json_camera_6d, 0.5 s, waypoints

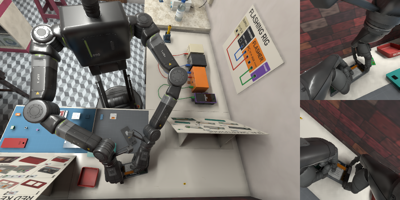R -151 376 704, 3 40 92, 20 90 -39, 36, tips 16 14 125, 18 84 125, 6 45 63, -10 42 56, -22 42 51. L -98 354 721, -49 61 62, -3 -72 69, 0, tips 21 -44 80, 17 -49 125, 6 -43 74, -10 -41 67, -22 -38 60. Base. Camera 825, 9 -42 -90
{"right": {"position": [-0.151, 0.376, 0.704], "rotation": [0.980, -0.193, 0.056, 0.199, 0.898, -0.393], "gripper": 0.036, "thumb": [0.016, 0.014, 0.125], "index": [0.018, 0.084, 0.125], "middle": [0.006, 0.045, 0.063], "ring": [-0.010, 0.042, 0.056], "little": [-0.022, 0.042, 0.051]}, "left": {"position": [-0.098, 0.354, 0.721], "rotation": [-0.870, -0.323, -0.373, -0.026, -0.724, 0.689], "gripper": 0.000, "thumb": [0.021, -0.044, 0.080], "index": [0.017, -0.049, 0.125], "middle": [0.006, -0.043, 0.074], "ring": [-0.010, -0.041, 0.067], "little": [-0.022, -0.038, 0.060]}, "base": [0.000, 0.000, 0.000]}

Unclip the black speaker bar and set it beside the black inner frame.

{"right": {"position": [-0.149, 0.372, 0.691], "rotation": [0.946, -0.285, -0.156, 0.205, 0.896, -0.393], "gripper": 0.020, "thumb": [0.021, 0.059, 0.109], "index": [0.020, 0.037, 0.110], "middle": [0.006, 0.044, 0.064], "ring": [-0.010, 0.044, 0.056], "little": [-0.021, 0.041, 0.052]}, "left": {"position": [-0.099, 0.356, 0.734], "rotation": [-0.874, -0.315, -0.371, -0.022, -0.736, 0.676], "gripper": 0.000, "thumb": [0.022, -0.045, 0.081], "index": [0.017, -0.045, 0.124], "middle": [0.006, -0.043, 0.074], "ring": [-0.010, -0.040, 0.067], "little": [-0.022, -0.038, 0.060]}, "base": [0.000, 0.000, 0.000]}
